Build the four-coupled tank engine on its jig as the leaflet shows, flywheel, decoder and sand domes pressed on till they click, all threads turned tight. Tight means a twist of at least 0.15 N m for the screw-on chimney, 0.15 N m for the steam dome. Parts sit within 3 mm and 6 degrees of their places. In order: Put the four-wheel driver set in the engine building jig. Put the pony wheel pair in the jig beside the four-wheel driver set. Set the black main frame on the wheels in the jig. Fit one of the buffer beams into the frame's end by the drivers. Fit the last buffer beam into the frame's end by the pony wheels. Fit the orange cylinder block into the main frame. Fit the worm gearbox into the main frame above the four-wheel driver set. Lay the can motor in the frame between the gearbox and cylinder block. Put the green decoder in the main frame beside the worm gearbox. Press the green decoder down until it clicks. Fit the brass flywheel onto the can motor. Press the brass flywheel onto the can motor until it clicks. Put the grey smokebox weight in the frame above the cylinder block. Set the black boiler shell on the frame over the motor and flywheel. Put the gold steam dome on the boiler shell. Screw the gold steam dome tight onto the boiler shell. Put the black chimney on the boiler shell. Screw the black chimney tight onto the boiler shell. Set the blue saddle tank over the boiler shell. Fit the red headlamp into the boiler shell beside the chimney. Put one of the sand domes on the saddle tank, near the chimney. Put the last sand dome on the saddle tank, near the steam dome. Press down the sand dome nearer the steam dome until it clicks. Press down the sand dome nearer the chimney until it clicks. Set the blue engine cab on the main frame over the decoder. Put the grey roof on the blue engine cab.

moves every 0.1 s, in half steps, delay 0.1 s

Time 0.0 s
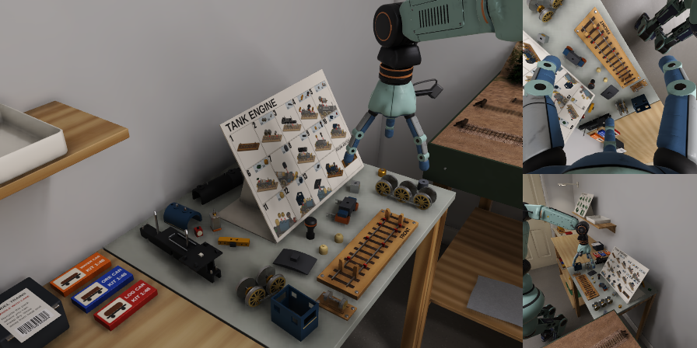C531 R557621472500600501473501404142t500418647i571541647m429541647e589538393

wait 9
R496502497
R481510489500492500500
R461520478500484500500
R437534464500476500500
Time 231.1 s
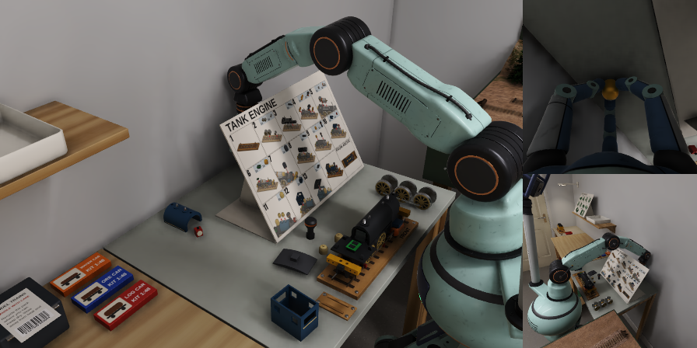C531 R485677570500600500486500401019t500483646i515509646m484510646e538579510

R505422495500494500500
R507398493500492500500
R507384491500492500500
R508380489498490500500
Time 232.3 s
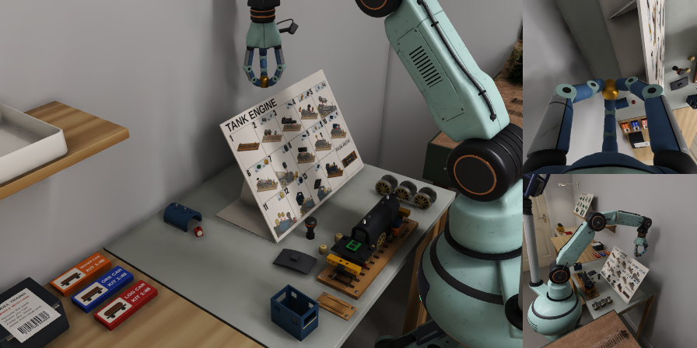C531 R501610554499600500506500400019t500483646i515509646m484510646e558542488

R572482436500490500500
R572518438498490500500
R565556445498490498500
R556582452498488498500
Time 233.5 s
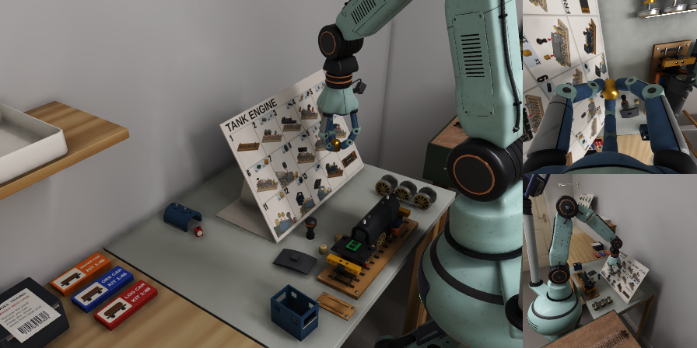C531 R541644518499600500526500403019t500483646i515509646m484510646e580527463

R512510490500498500500
hold
hold
R500500500
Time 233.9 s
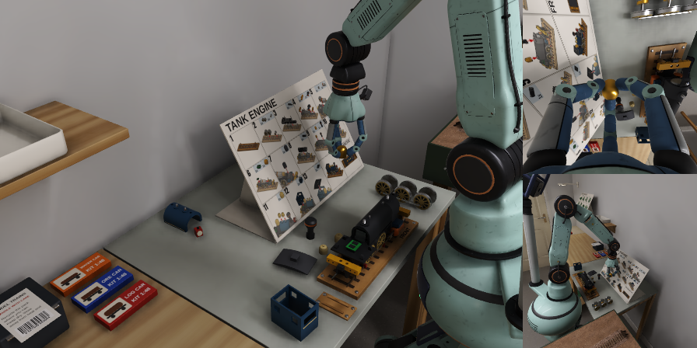C531 R542645518500600500527500404019t500483646i515509646m484510646e580527462

hold
B499503500
B498509500
B496515500
B495520500
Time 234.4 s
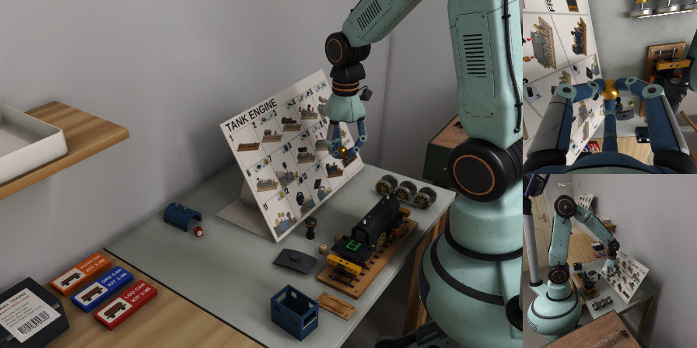C531 R542645515500600499527500404019t500483646i515509646m484510646e580527459

B494525500
B493529500
B492531500
B492534500
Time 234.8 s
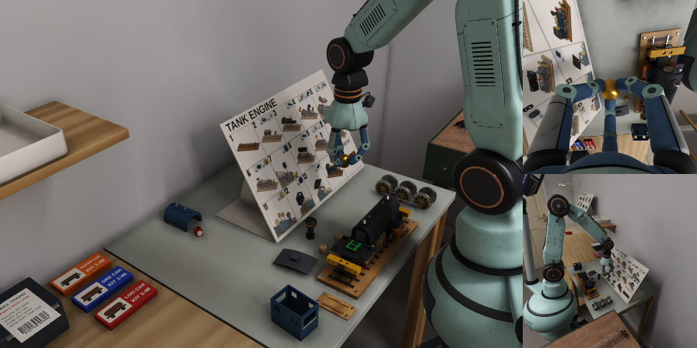C531 R542645503500600500527500404019t500483646i515509646m484510646e580527446

B492535500
B492535500
B492534499
B492532499
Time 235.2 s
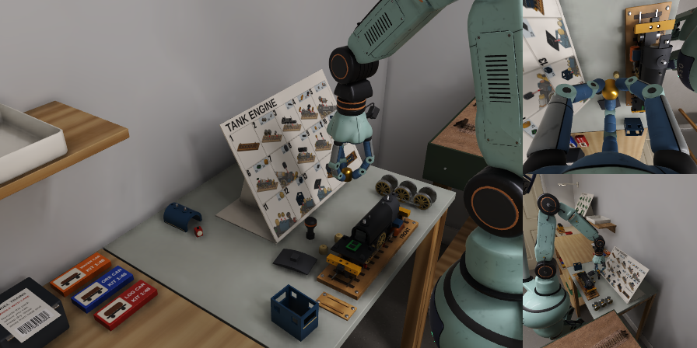C531 R541645486500600500527500404019t500483646i515509646m484510646e579527431

B493529500
B494525500
R500500502 B495520500
B496514500
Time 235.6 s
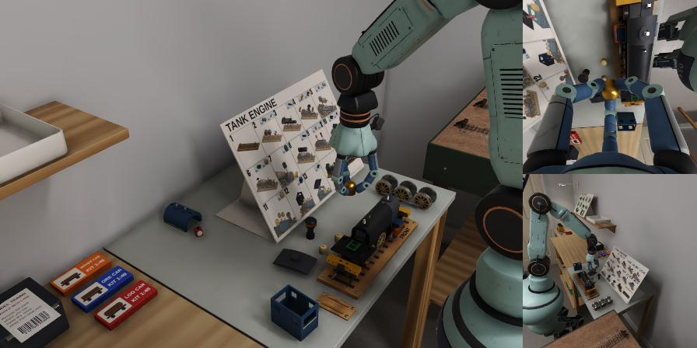C531 R541645475500600500526500404019t500483646i515509646m484510646e579527419

B498509500
hold
hold
Rt500510496i486493493m512491493
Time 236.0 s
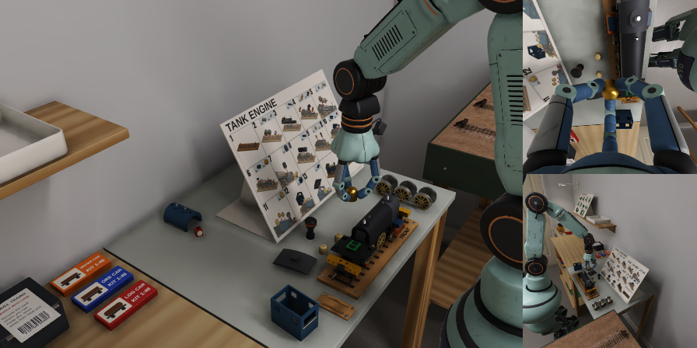C531 R540645472500600500527500404019t500483646i515509646m484510646e578527417

hold
hold
hold
Rt500507497i491495496m509495496
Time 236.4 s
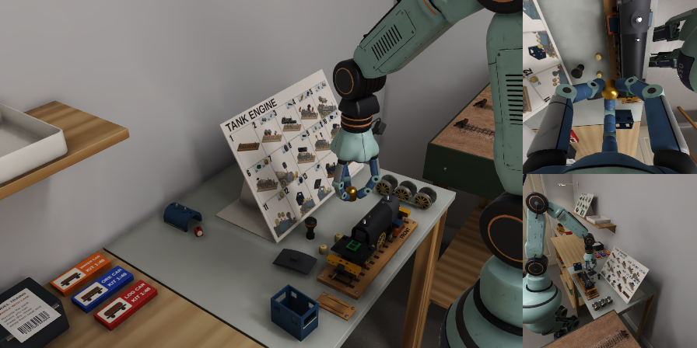C531 R541645472500600500526500404019t500483647i515509646m483509646e578527417

hold
Ri491494496
hold
R503500494
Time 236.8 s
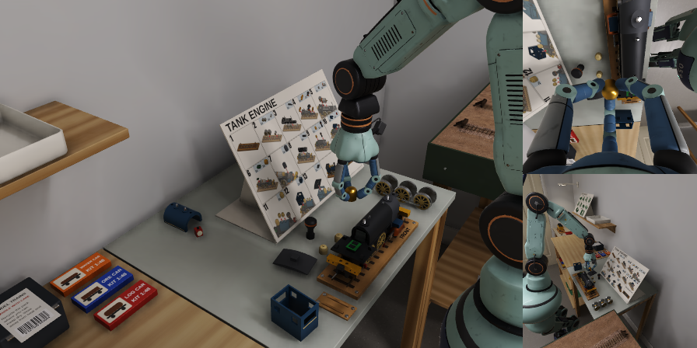C531 R541645472500600500527500404020t500483647i515509646m483509646e578527417

R511500477
R520500459
R524500447
R524500449502500498500
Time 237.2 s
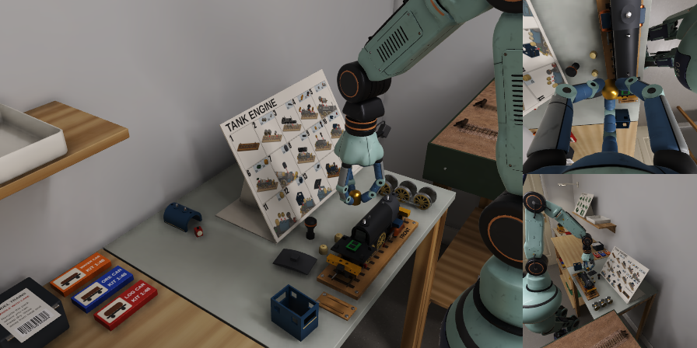C531 R543645466499600500526500404020t500483647i515509647m483509646e583525411

R515508468
R506516489
R500512500498500500500
hold
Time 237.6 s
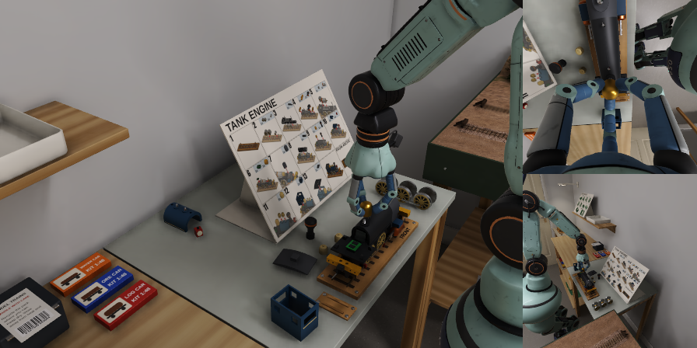C531 R546647460500600501526501404020t500483647i515509647m483509646e584525409

hold
R500500498
R498502498
R498504498502502498500
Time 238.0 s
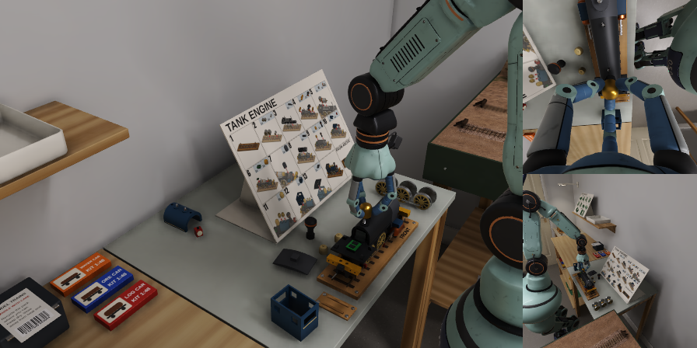C531 R546648460500600500526500404020t500483647i515509647m483509646e584525409

R498506498
R500508498
R502508500m510495495
R500508500
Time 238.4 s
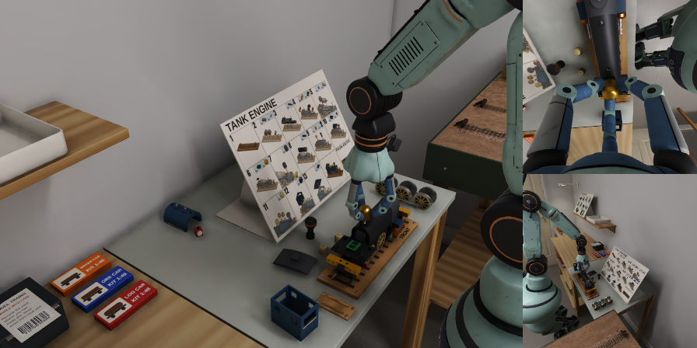C531 R546649460501600501525501403020t500483647i515509647m483509646e584525410

R500508500
R500508500
R500508500
R500506500
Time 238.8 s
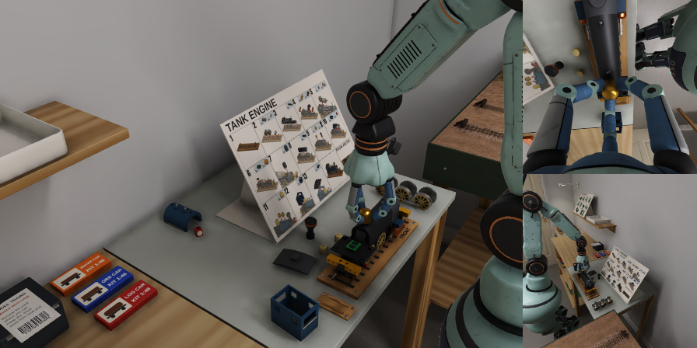C531 R546651460501600501526501403020t500483647i516509647m484510646e582525411

R500504500
hold
hold
R500502500500544500500t500509496i488493494m511494495
R500502500500588500500t500510496i487492493m512493494
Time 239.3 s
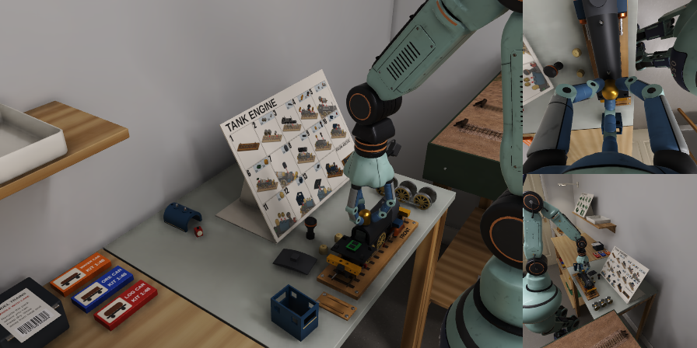C531 R546651460501600501513501401020t500483647i516508647m484510646e582526412

R500502500500604500500t500511495i485493492m512492493
R500502500498606500500
R500502500498606500500
R500502498500608500500
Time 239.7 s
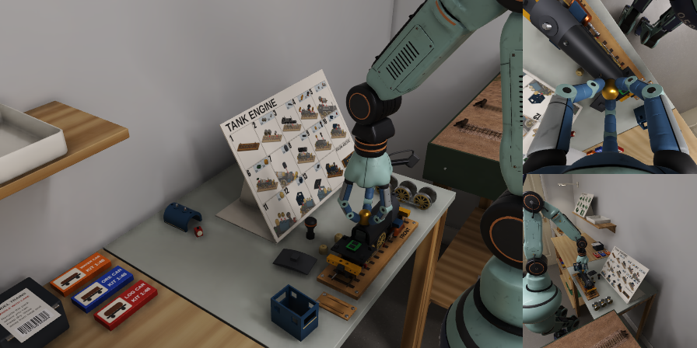C531 R546651460501600500447500415019t500483646i516508646m485510645e582526412

R500502498500608500500
R500502500500608500500
R500502500500606500500
R500502500500606500500
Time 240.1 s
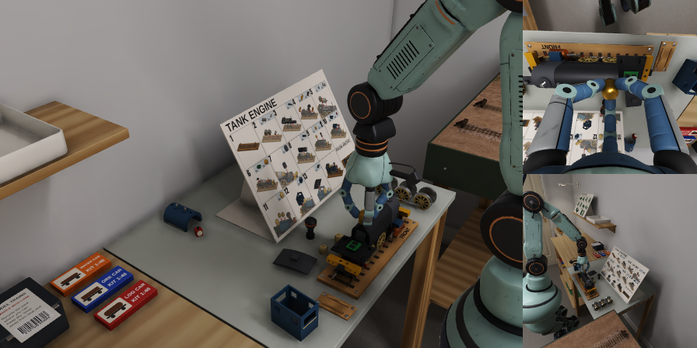C531 R546652460500600499402500479019t500483646i516508646m484510645e582526412

R500502500500608502500
R500502500500606502500
R500502500500606500500
R498502500500606500500i485494493m511491494
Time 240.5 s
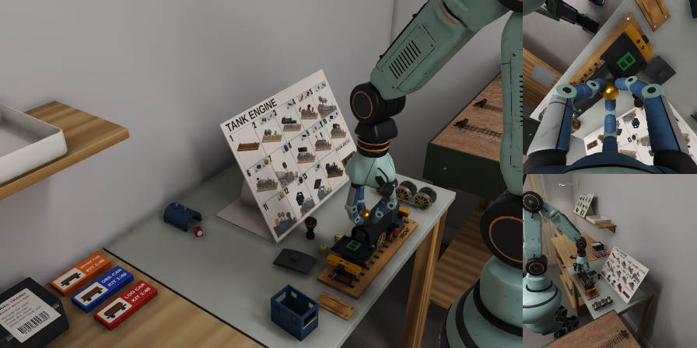C531 R546652459498600499417499555019t500483646i516508646m484510645e582525411

R500502500500606500500
R500502500500606500500
R500502502500606500500
R500502502500606502500
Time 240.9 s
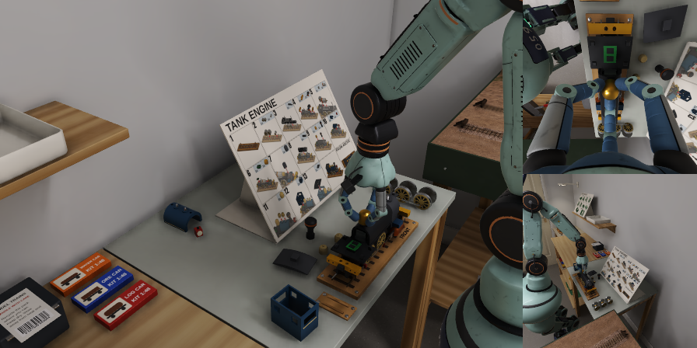C531 R546652459498600501491499600019t500483646i515508646m484510645e583525411

R500504500500606502500
R502504500500606500500
R502502500500606500500
R500502500500606500500
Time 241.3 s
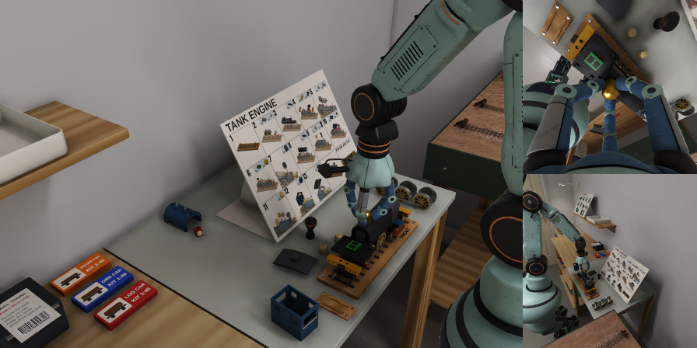C531 R546652459498600502557500582019t500483646i515508646m484510645e583525411

R502504500500606500500
R502504500500606500500
R502502500500608500500
R502502500500608500500
